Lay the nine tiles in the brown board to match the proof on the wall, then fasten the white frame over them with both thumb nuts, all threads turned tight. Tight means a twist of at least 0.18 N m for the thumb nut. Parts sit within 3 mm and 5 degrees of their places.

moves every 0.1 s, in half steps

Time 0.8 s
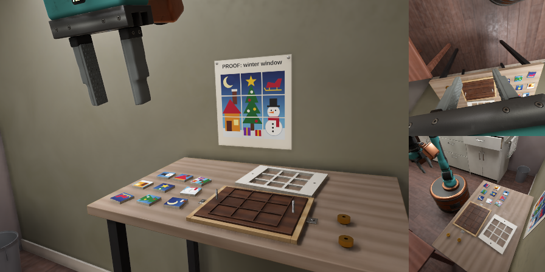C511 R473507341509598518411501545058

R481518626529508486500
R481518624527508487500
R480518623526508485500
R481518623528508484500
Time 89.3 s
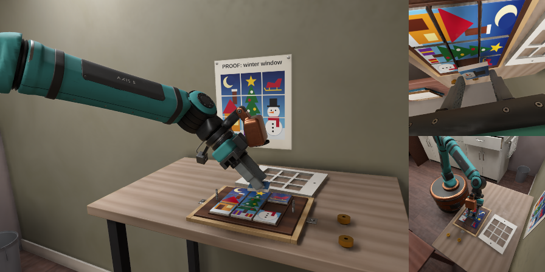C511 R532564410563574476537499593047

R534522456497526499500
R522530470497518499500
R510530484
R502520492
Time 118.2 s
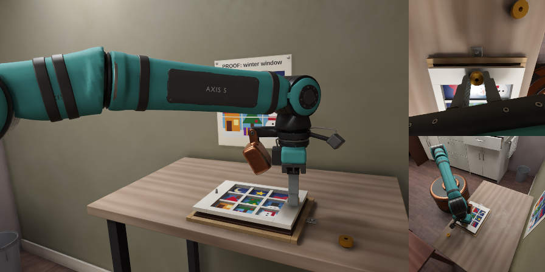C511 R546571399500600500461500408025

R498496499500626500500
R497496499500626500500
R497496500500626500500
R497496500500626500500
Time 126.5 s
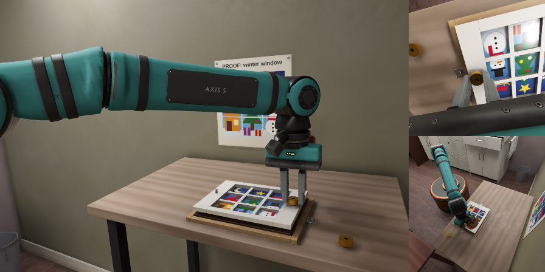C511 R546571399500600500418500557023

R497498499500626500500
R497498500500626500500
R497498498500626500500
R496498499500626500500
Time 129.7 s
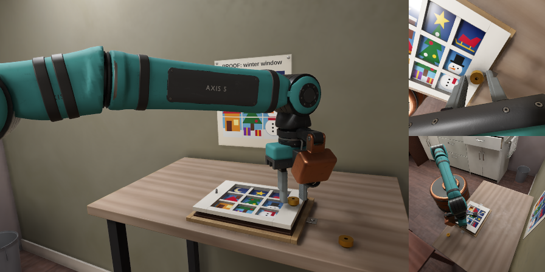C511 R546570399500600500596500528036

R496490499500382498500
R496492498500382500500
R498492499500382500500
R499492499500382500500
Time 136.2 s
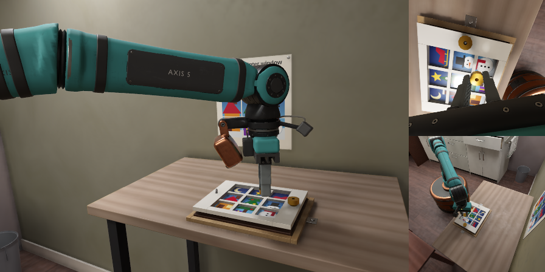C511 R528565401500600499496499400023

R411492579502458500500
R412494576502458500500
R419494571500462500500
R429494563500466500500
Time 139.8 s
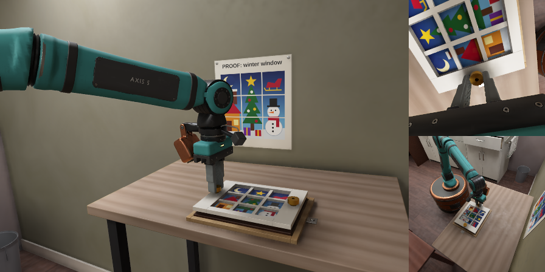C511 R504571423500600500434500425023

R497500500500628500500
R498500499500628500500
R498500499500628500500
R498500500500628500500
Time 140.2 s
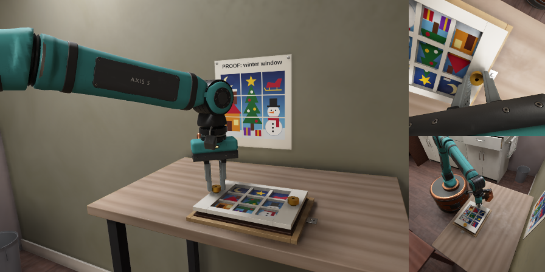C511 R504571423500600500400500499023

R498500500500626500500
R498500498500626500500
R497500499500628500500
R497500500500628500500
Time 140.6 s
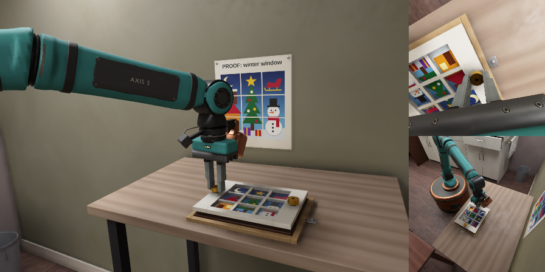C511 R504571423500600500432500573023

R499500499500628500500
R498500499500628500500
R498500499500628500500
R498500500500626500500
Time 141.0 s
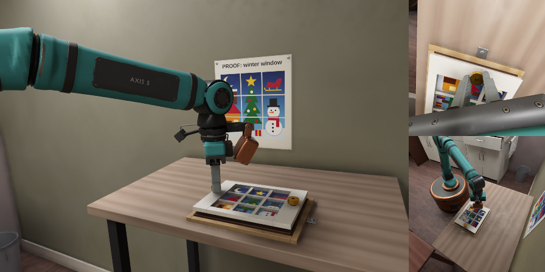C511 R504571423500600500509500600023

R498500500500626500500
R498500499500628500500
R497500499500628500500
R497500500500628500500
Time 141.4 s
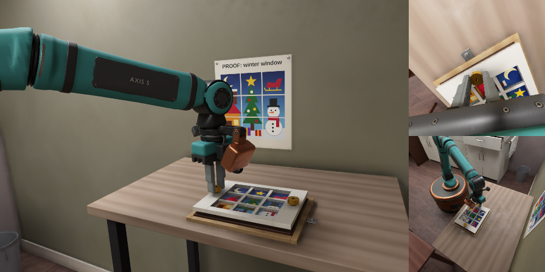C511 R504571423500600500580500560023

R497500500500626500500
R498500499500626500500
R498500500500628500500
R498502500500628500500
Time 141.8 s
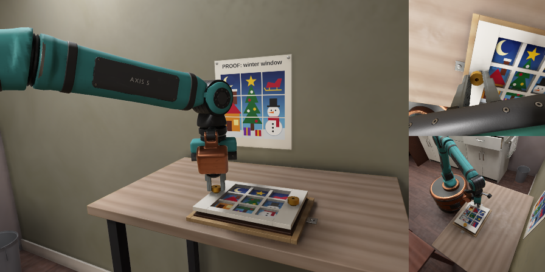C511 R504571423500600500598500482023

R498502498500620500500
R497500499500580500500
R497500499500538500500
hold
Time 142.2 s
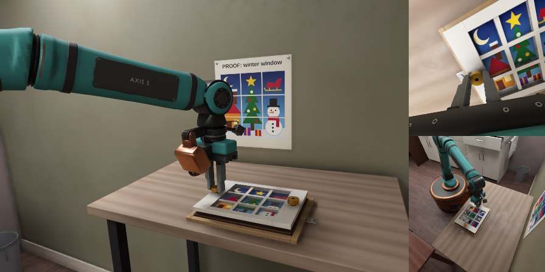C511 R504571423500600500573500432023

hold
hold
R497496500
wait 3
R499496499500500500510
hold
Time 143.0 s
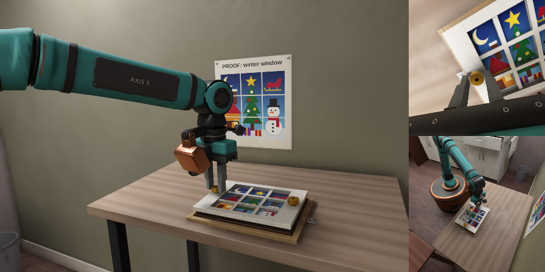C511 R504571423500600500573500432033

hold
hold
R497498500500482500500
R497500500500440500500
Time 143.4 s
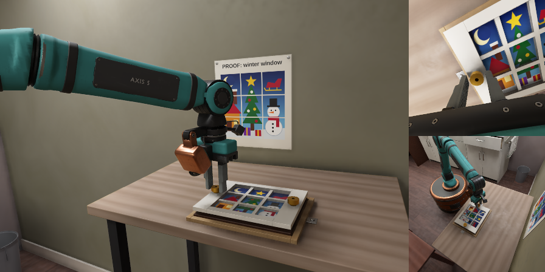C511 R504571423500600500578500437033

R497500500500400500500
R497500499500380500500
R497498499500374500500
R498496498500374500500
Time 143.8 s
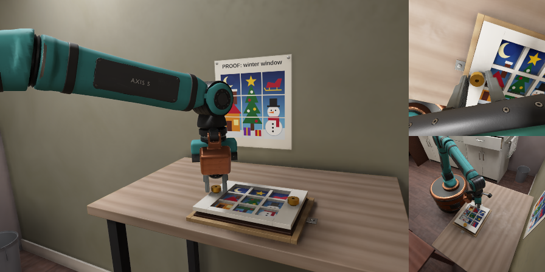C511 R504572423500600500599500510033

R498496498500374500500
R498496500500374500500
R498496499501374498500
R497496500501374498500
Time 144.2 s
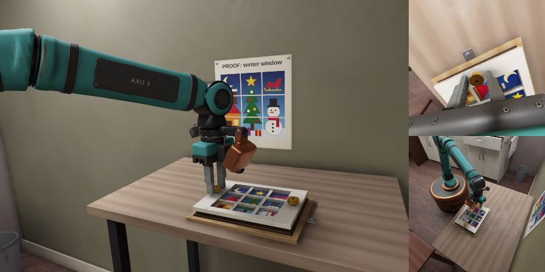C511 R504572423500600500559500581033

R496496498500374500500
R497496499500374500500
R499496498500374500500
R498496498500374500500
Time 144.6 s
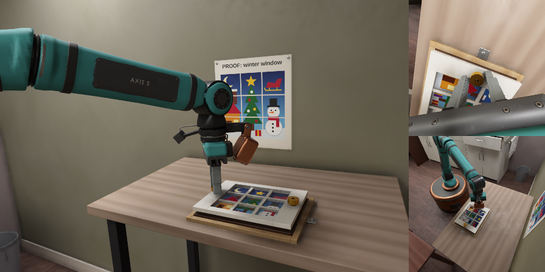C511 R504571423500600500480500598033

R498496498500374500500
R498496499500374500500
R498496499500374500500
R497496500500374500500
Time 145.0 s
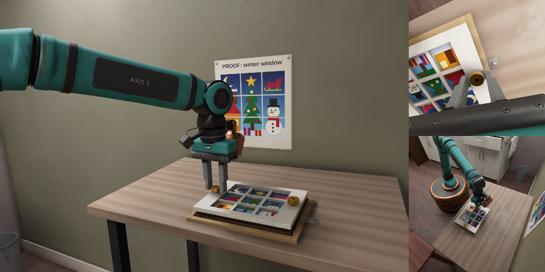C511 R504571423500600500414501551033

R497496500501374502500
R497496499501374502500
R498498498500376500500
R498496500500376500500
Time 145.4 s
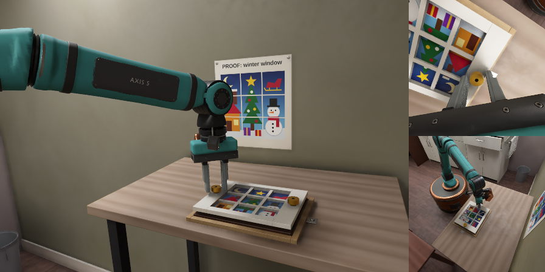C511 R504571423500600500404500471033

R498496500500374500500
R498496499500374500500
R498498499500374500500
R499496499500374500500
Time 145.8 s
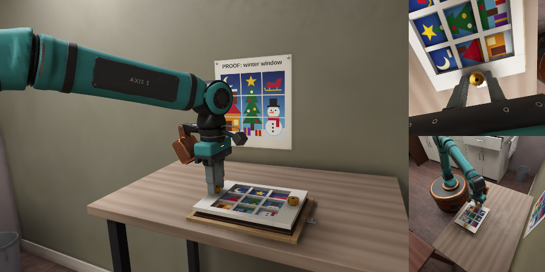C511 R504571423500600500458500409033

R497496499500374500500
R497496499500374500500
R498496498498392500500
R498496500498434500500
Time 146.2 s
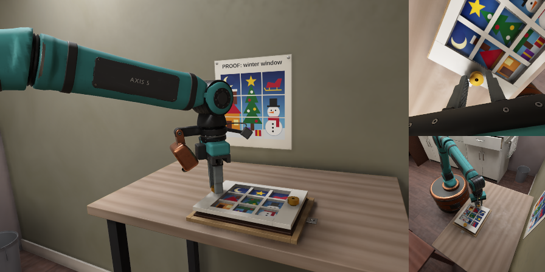C511 R504571423500600500532500405033

hold
hold
R498498499500500500483
hold
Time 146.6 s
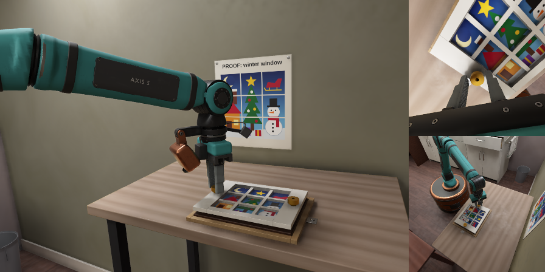C511 R504571423500600500537500407025

hold
R496496499
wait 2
R498496499500546500500
R498496499500594500500
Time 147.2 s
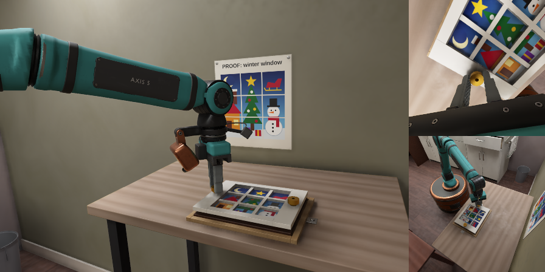C511 R504571423500600499521500402025

R498496499501622498500
R496496500500626498500
R496496500500626500500
R497496499502626499500
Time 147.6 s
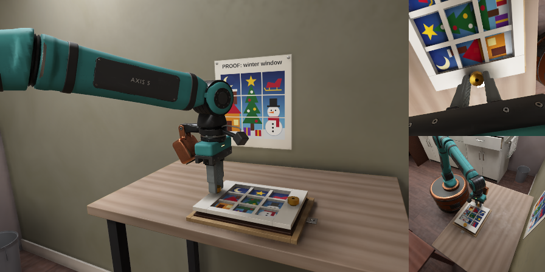C511 R504571423500600500441500419025

R497496499502626499500
R497496500501626499500
R497496500501626498500
R498496499501626498500
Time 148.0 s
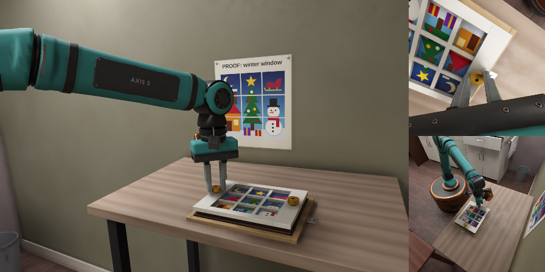C511 R504571423500600500401500489025

R498496500500626498500
R498496500500626498500
R498496498500626498500
R497496499499626498500
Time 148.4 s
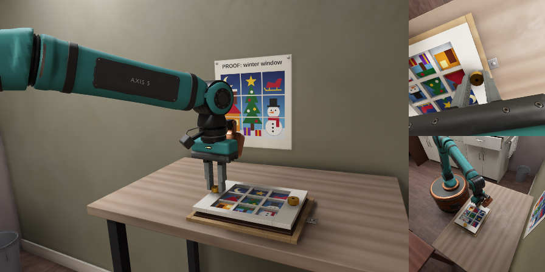C511 R504571423500600500425500566025

R497496500499626498500
R497496500499626499500
R498496499500624500500
R498496499500624500500
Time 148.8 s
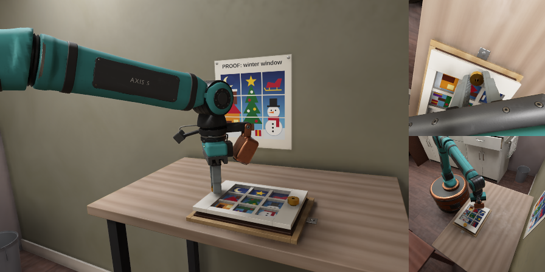C511 R504571423500600500499500600025

R498496500500626500500
R498496500500626500500
R497496499500626500500
R497496499500626500500
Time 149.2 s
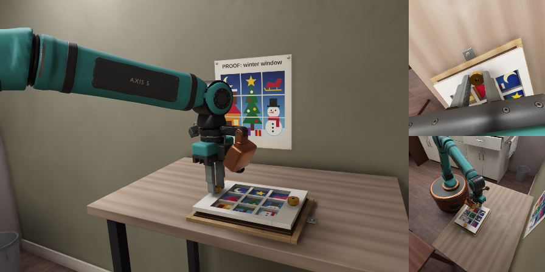C511 R504571423500600500573500568025

R497496500500626500500
R497496500500626500500
R496496498500626500500
R496496499500626500500
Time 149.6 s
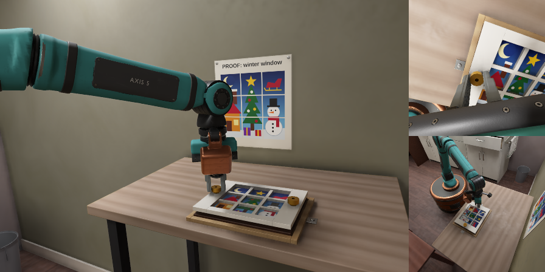C511 R504571423500600500600500491025

R498496500500626500500
R498496498500618500500
R497496499500580500500
R497496499500536500500
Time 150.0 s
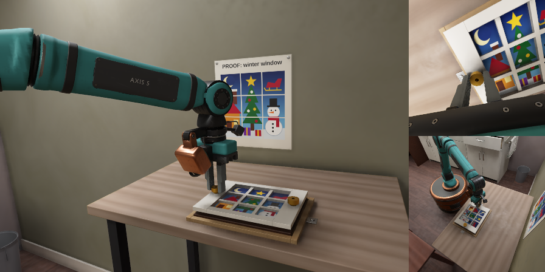C511 R504571423500600500574500432025

hold
hold
hold
R497496500500500500510
R497496500500500500508
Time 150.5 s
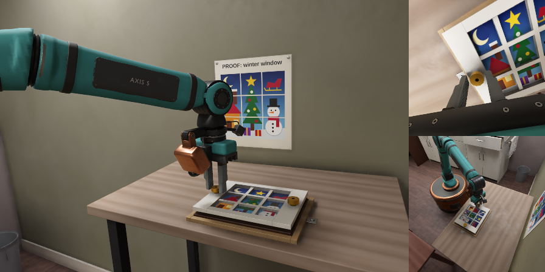C511 R504571423500600500573500431034

hold
hold
R497498497500476500500
R497498497500430500500
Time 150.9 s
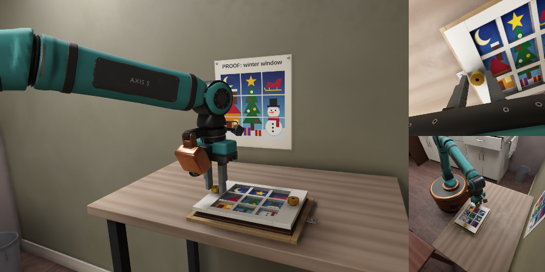C511 R504571423500600500579500439033

R499496498500394500500
R497496499500378500500
R497496499500374500500
R498496498500374500500
